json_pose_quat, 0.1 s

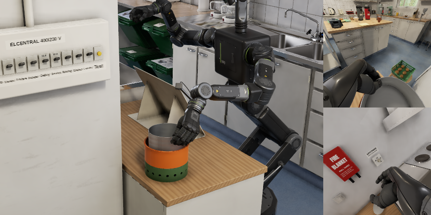R 451 -346 1263, 60 73 -33, 78 -62 5, 22, tips 15 21 124, 15 72 125, 6 43 74, -10 40 66, -21 39 59. L 676 549 977, 57 -19 -80, -27 -96 4, 0, tips 16 -40 124, 19 -53 125, 4 -51 125, -12 -47 121, -28 -49 109. Base. Camera 1454 2054 1782, -40 -84 -37, -90 43 1
{"right": {"position": [0.451, -0.346, 1.263], "rotation": [0.233, -0.728, -0.368, -0.529], "gripper": 0.022, "thumb": [0.015, 0.021, 0.124], "index": [0.015, 0.072, 0.125], "middle": [0.006, 0.043, 0.074], "ring": [-0.010, 0.040, 0.066], "little": [-0.021, 0.039, 0.059]}, "left": {"position": [0.676, 0.549, 0.977], "rotation": [0.061, 0.941, -0.123, 0.310], "gripper": 0.000, "thumb": [0.016, -0.040, 0.124], "index": [0.019, -0.053, 0.125], "middle": [0.004, -0.051, 0.125], "ring": [-0.012, -0.047, 0.121], "little": [-0.028, -0.049, 0.109]}, "base": [0.000, 0.000, 0.000]}

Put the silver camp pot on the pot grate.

{"right": {"middle": [0.006, 0.043, 0.075]}, "left": {"position": [0.676, 0.550, 0.971], "rotation": [0.059, 0.941, -0.123, 0.309], "gripper": 0.001, "thumb": [0.018, -0.068, 0.110], "index": [0.020, -0.035, 0.117], "middle": [0.005, -0.043, 0.122], "ring": [-0.012, -0.044, 0.119], "little": [-0.027, -0.049, 0.109]}}
